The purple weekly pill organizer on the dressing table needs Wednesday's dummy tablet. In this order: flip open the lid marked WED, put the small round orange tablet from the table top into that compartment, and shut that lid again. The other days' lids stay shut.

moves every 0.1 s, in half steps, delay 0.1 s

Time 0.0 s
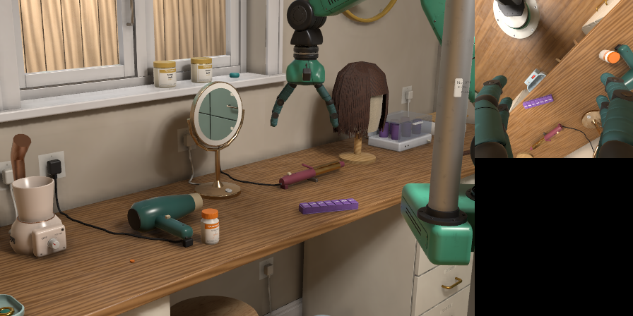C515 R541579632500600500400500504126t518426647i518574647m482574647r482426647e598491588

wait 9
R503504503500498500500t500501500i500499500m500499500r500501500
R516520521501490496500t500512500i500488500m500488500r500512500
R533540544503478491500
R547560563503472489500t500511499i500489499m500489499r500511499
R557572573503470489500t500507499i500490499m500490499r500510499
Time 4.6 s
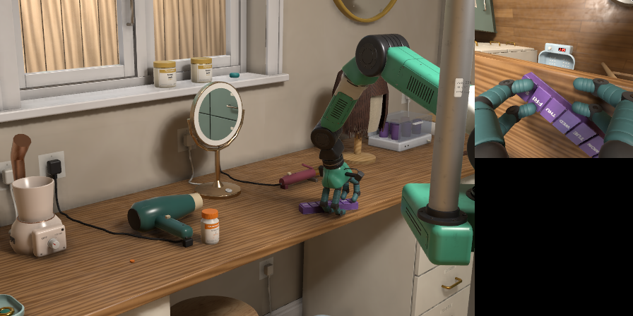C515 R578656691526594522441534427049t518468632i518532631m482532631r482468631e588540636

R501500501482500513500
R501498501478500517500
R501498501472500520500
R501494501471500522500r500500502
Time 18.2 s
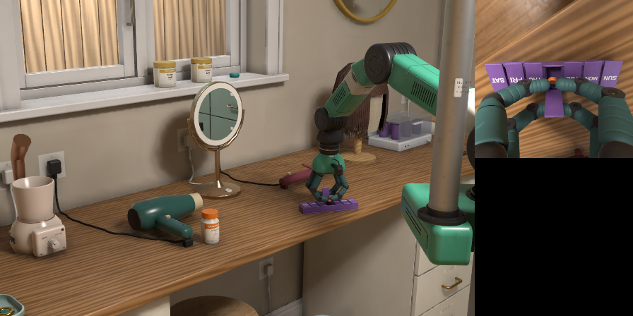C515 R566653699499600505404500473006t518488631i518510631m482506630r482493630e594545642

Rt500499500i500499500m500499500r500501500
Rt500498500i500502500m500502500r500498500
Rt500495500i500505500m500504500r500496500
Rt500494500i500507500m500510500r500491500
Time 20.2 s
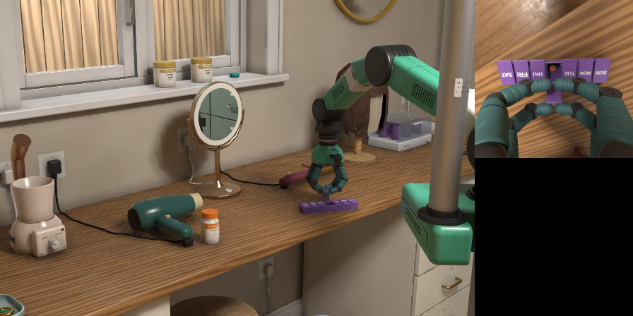C515 R567648698501600496404500473000t518491631i518507631m482508631r482491631e595547642

R510500467t500502499i500499499m500499499r500501499
R508506466t500502499i500496498m500496498r500504498
R507514470i500495498
R507518473
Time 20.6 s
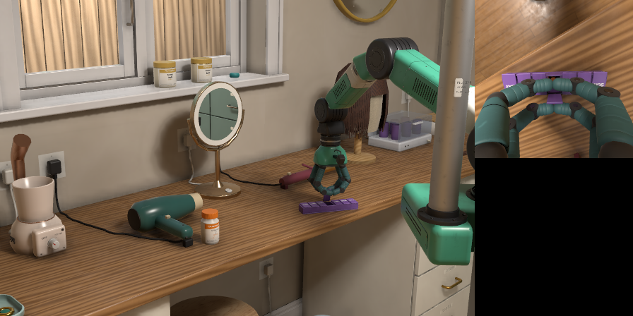C515 R568648693501600495404500473000t518493631i518506631m482507631r482493631e595542640

R507520479m500496498
R505520483
R504522490t500502498
R503520494
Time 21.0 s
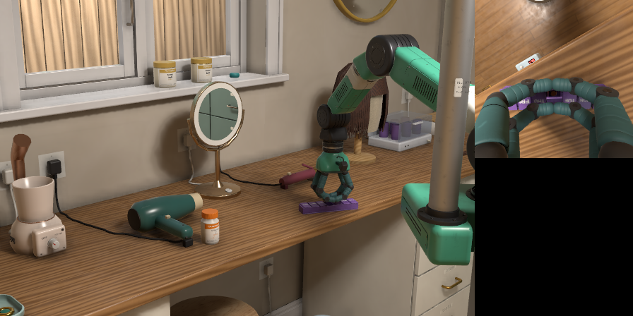C515 R569651688501600495404500473000t518492631i518505631m482506631r482493630e595540640

R501514499t500501498
R500508500i500497498m500497498
Rr500503498
Rt500502499
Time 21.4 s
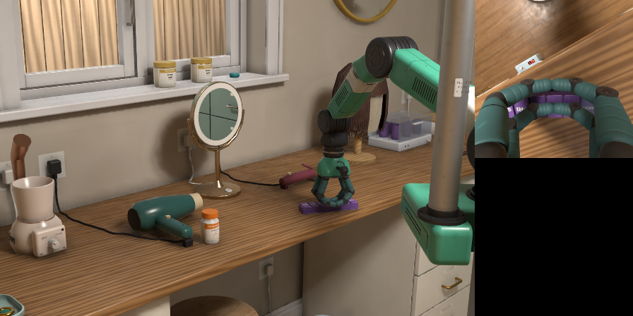C515 R570654688501600495404500473000t518492630i518504631m482506630r482494630e594541640

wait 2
R500484500t500497504i500502503m500502504r500498504
R500464500t500477515i500526516m500526517r500474517
R501430493t500446518i500559518m500557518r500443518
R505408483t500440511i500565511m500560512r500440512
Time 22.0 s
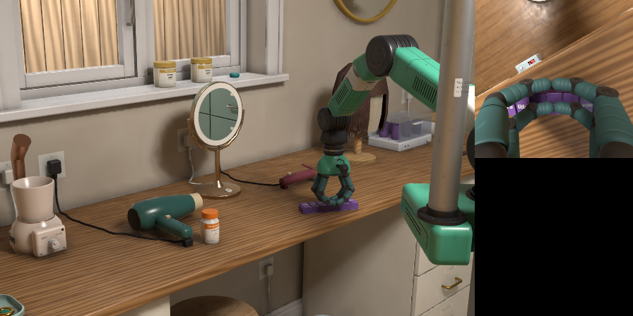C515 R570653688501600495404500473000t518490633i518506632m482507632r482492632e595539639

R508394469t500458501m500542501r500458501
R512394456t500481497i500522496m500522496r500479496
R514404449
R515418450t500499499i500502499
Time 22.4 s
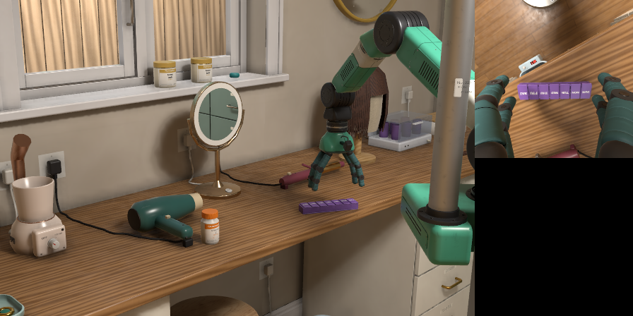C515 R571635684501600496404500473126t518429648i518570648m482568649r482432649e598524632

R512446459t500500499
R508468472
R503486486
hold
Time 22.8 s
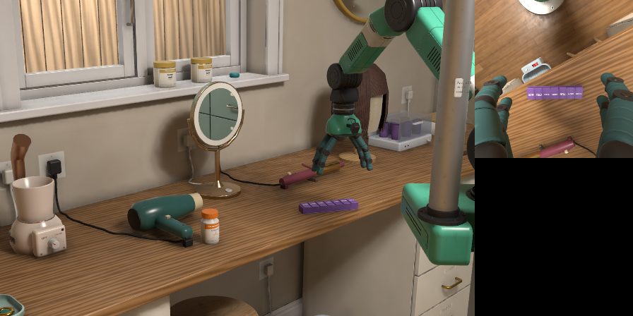C515 R573620674501600496404500473126t518426646i518574647m482574647r482426647e601512623

Rt500500501
hold
hold
hold
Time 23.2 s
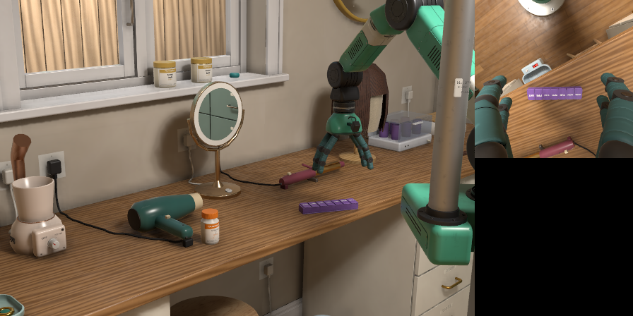C515 R573619674501600495404500473126t518426647i518574647m482574647r482426647e601512623

hold
hold
hold
hold
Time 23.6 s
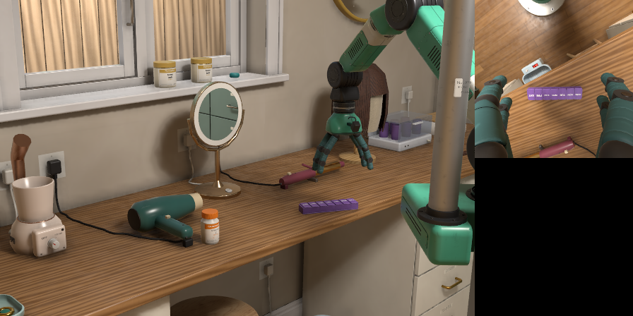C515 R573619674501600495404500473126t518426647i518574647m482574647r482426647e601512623

hold
hold
hold
hold
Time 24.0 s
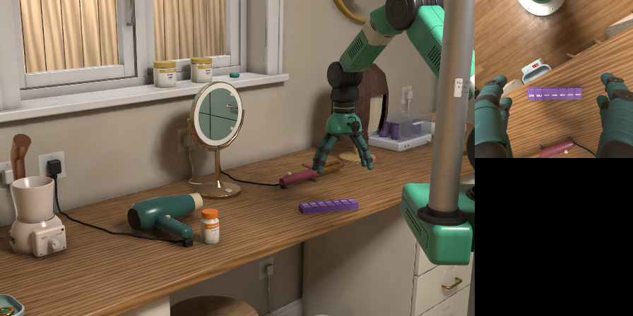C515 R573619674501600495404500473126t518426647i518574647m482574647r482426647e601512623

done
